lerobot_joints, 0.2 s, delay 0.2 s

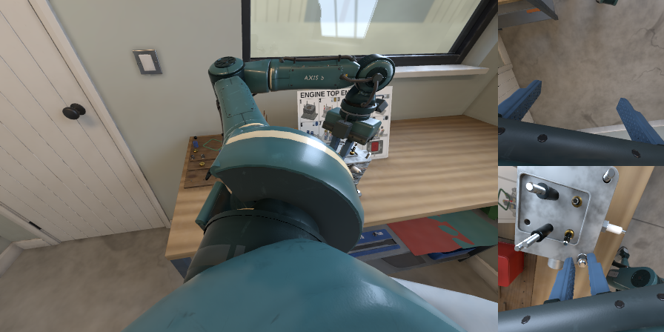R joints 111 57 60 122 -105 -95 127, -110 -505 174, 0 -1 -100, -77 64 -1, 19. L joints 114 18 -99 80 -67 93 -119, 488 53 224, 0 0 -100, 0 100 0, 110. Torso joints 366. Base. Head -77 40. Camera 48 -83 454, 17 -75 -64, -98 -22 0
{"right_j1.pos": 110.6, "right_j2.pos": 57.5, "right_j3.pos": 60.3, "right_j4.pos": 122.0, "right_j5.pos": -105.3, "right_j6.pos": -94.6, "right_j7.pos": 126.8, "right_grip.pos": 18, "left_j1.pos": 113.9, "left_j2.pos": 17.9, "left_j3.pos": -99.0, "left_j4.pos": 80.1, "left_j5.pos": -67.4, "left_j6.pos": 92.7, "left_j7.pos": -119.0, "left_grip.pos": 100, "t1.pos": 366.2, "forward.pos": 0.0, "left.pos": 0.0, "turn_left.pos": 0.0, "pan.pos": -77.4, "tilt.pos": 39.9}

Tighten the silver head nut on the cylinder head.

{"right_j1.pos": 114.6, "right_j2.pos": 56.3, "right_j3.pos": 58.5, "right_j4.pos": 121.7, "right_j5.pos": -106.9, "right_j6.pos": -92.2, "right_j7.pos": 86.5, "right_grip.pos": 18, "left_j1.pos": 113.9, "left_j2.pos": 17.8, "left_j3.pos": -99.0, "left_j4.pos": 80.0, "left_j5.pos": -67.4, "left_j6.pos": 92.7, "left_j7.pos": -119.1, "left_grip.pos": 100, "t1.pos": 366.2, "forward.pos": 0.0, "left.pos": 0.1, "turn_left.pos": 0.0, "pan.pos": -77.2, "tilt.pos": 39.9}
